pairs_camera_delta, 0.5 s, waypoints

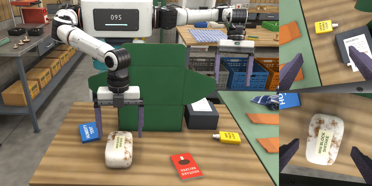R -65 138 756, 0 92 40, 100 -2 5, 122. L 371 -43 898, -7 99 7, -99 -8 14, 108. Base. Camera 1387, 1 -88 -47

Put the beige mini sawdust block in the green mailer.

R: position x=-4 y=+53 z=+23 rotation rx=+0.5 ry=+2.2 rz=+1.3
